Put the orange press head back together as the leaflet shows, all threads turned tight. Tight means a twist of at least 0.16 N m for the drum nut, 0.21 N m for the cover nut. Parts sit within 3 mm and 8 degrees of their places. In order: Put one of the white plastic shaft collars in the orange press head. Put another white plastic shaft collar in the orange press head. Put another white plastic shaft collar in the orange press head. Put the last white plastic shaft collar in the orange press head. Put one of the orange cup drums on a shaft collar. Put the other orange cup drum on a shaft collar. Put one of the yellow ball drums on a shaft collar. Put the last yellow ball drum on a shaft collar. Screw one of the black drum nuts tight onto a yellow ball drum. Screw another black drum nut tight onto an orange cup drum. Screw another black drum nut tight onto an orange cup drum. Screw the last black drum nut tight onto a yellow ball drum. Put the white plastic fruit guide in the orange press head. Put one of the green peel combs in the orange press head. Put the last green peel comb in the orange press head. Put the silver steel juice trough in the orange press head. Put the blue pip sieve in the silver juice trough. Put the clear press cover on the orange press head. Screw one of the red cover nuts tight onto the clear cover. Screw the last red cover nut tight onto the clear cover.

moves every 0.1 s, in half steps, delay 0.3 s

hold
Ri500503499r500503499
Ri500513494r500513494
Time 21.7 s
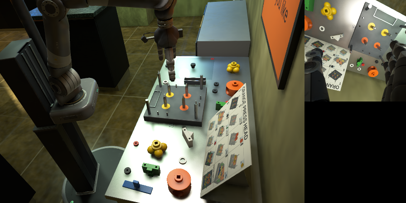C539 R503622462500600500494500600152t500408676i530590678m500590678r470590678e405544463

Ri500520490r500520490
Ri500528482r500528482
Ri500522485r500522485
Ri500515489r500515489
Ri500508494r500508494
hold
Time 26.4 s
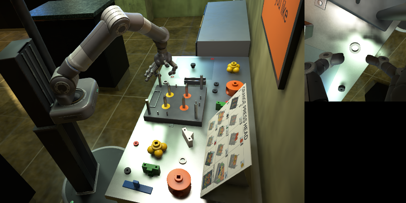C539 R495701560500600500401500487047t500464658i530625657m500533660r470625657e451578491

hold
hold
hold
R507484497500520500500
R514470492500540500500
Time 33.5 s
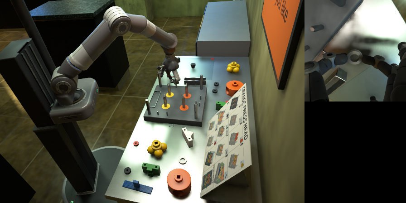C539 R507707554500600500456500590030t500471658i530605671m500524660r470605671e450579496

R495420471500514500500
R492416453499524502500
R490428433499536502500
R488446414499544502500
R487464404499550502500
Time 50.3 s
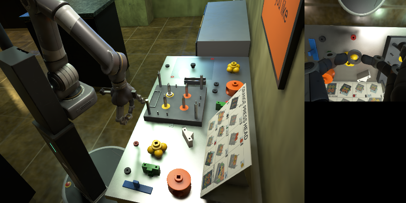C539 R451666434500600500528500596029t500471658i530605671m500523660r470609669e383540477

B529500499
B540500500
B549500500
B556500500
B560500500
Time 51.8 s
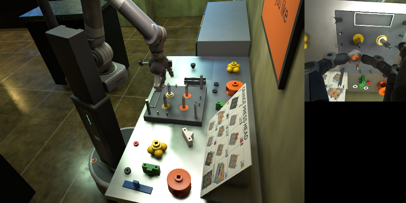C539 R492666487500600500528500596029t500471658i530605671m500523660r470609669e424540530

hold
hold
R501512503
R500528504
R501540506
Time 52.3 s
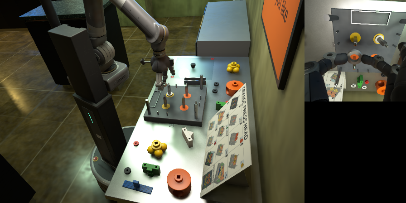C539 R493666488500600500528500596029t500471658i530605671m500523660r470609669e424540530

R500546504
R499542502
R500534500
R500520500
hold
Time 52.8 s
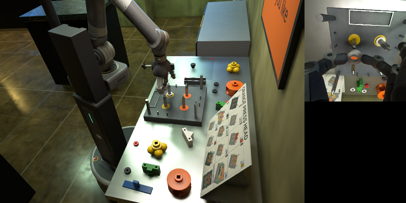C539 R493675489500600500528500596029t500471658i530605671m500523660r470609669e431541527

hold
hold
R498504499
R497510498497500501500
R497518498
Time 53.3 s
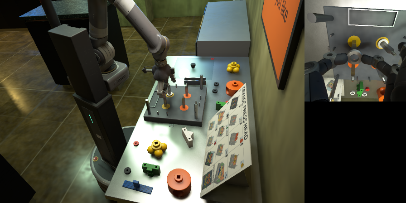C539 R493679489500600500528500596029t500471658i530605671m500523660r470609669e432542527

R498524499
R500526500
R500526500
R500528500
R500532500
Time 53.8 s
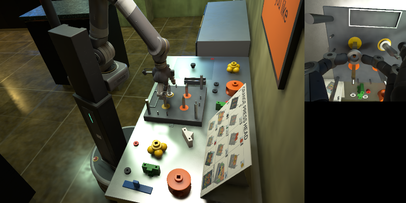C539 R493683488500600499528501596029t500471658i530605671m500523660r470609669e436543525

R500542500
R500548500
R500546500504500498500
R498540499507500497500
R498532499509500496500
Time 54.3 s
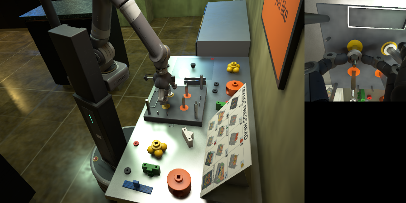C539 R493693488500600499528501596029t500471658i530605671m500523660r470609669e443546521

R501524498509500496500
R501512498
hold
hold
R500500500t500501500m500498499
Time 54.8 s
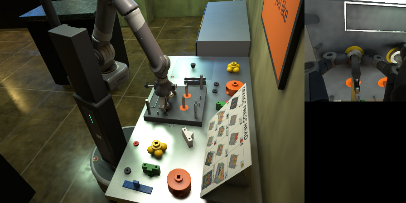C539 R493703488502600506528494596029t500471658i530606670m500523660r470609669e448550513

R500498500t500501500m500500501
Rt500498500m500501500
Rt500497500m500503500
Rt500495500m500504499
R500496500t500492500i500505497m500509500r500504497
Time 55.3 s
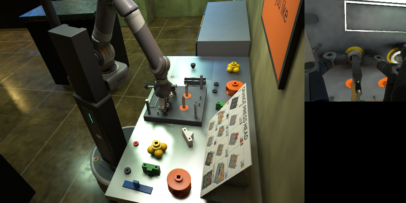C539 R493702488502600506528494596030t500471658i530606670m500524660r470609669e447550513

R499480502t500494500i500511493r500510493
R499460502i500513492r500512491
R498438503500498500500t500499500i500511492r500510492
R497422508500496500500i500509493r500506495
R497410517500492500500i500506495r500505496
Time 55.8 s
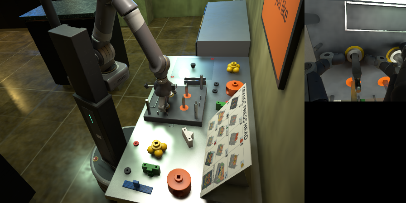C539 R493699488502600506527494596045t500464658i530612666m500532660r470615665e444548516

R495408530502488501500
R491416549502480501500i500502498
R486430567502472501500
R482452581503466502500
R480474589503462502500
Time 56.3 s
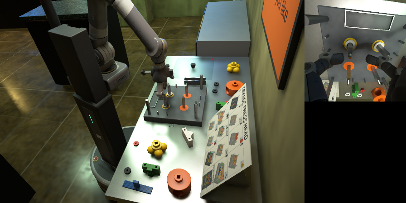C539 R491676493502600506520494598047t500464658i530624658m500534660r470624658e426540529

R483486584503466502500
R485490573504470500500
R487494558504476500500
R491496544503482502500
R497498524502490501500
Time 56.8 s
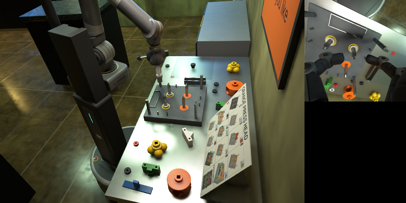C539 R487666516500600508488492599047t500464658i530624657m500534660r470624657e412538539

hold
R498500499502500501500
hold
hold
hold
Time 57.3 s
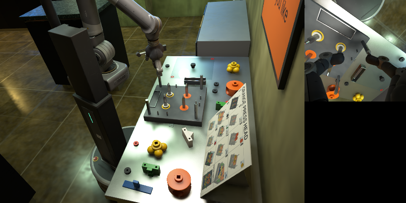C539 R485665523498600509477491597047t500464658i530624657m500534660r470624657e410538540

B501500495
B502500487
R502500501 B503500478
B504500469
B506500460
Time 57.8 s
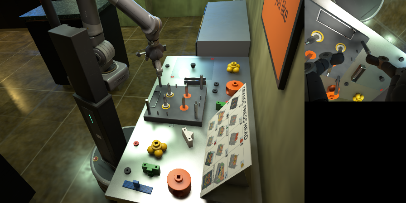C539 R485665523498600509478491597047t500464658i530624657m500534660r470624657e411538540

B507500453
R500500500 B508500446
B509500439
R499500497 B510499434
B511499429
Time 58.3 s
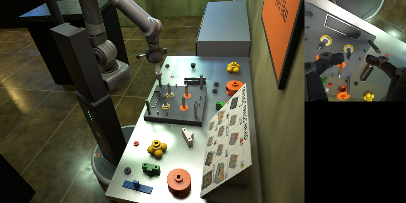C539 R486665513499600509492491599047t500464658i530624657m500534660r470624657e415538541

B511499426
B511499424
B511499422
B512499421
B512499421
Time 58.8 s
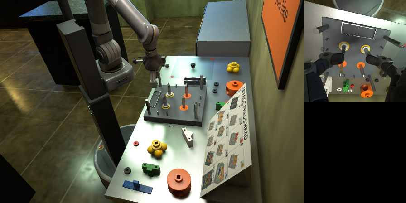C539 R482665494502600509519490598047t500464658i530624657m500534660r470624657e422538540

B512499423
B511499425
B510499429
B510499433
B509499439
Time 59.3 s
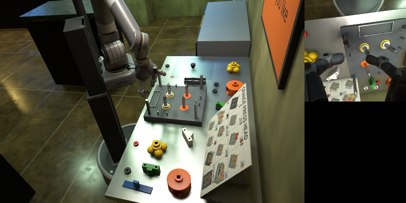C539 R473665475505600508547490588047t500464658i530624657m500534660r470624657e430538537

B508499445
B507499452
B506499459
R502500501 B505500467
B504500476
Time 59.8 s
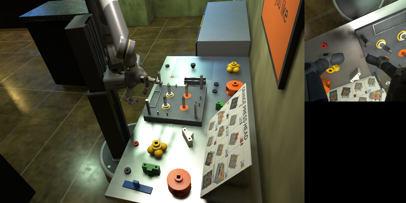C539 R462665463507600507567490574047t500464658i530624657m500534660r470624657e435538534

B502500485
R502500501 B501500494
hold
hold
hold
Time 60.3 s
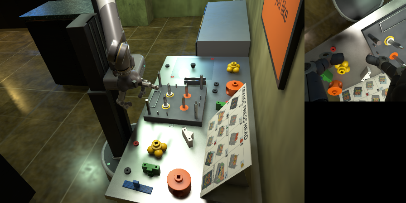C539 R457665459507600506574490567047t500464658i530624657m500534660r470624657e436538532

hold
R512486503500496500500
R531472507500490500500
R554476512501482498500
R575490516501476498500
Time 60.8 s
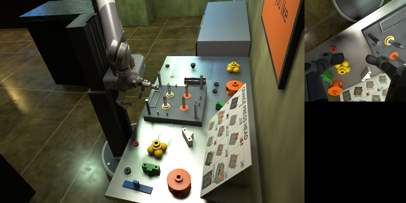C539 R458664459507600506573490568047t500464658i530624657m500534660r470624657e436538533

R592502520503470499500
R599506522503468499500
R601508523502468497500
R601512523502466497500
R601514523502466497500
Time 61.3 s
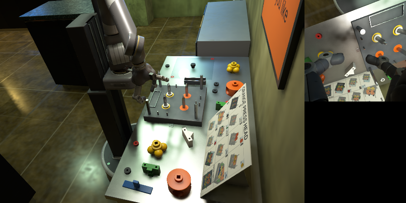C539 R480662464505599509555489583047t500464658i530624657m500534660r470624657e438538530

R601516523502468497500
R599514522502468497500
R599514522502468497500
R601516523503466499500
R601516523503466499500e548526438
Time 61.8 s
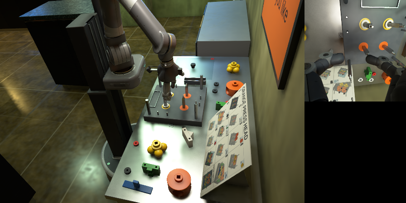C539 R508665470503599513526487596047t500464658i530624657m500534660r470624657e446540516

R601514523502468497500e549528441
R599514522502468497500
R601516523501468498500
R601516523503468499500
R600514525503468499500
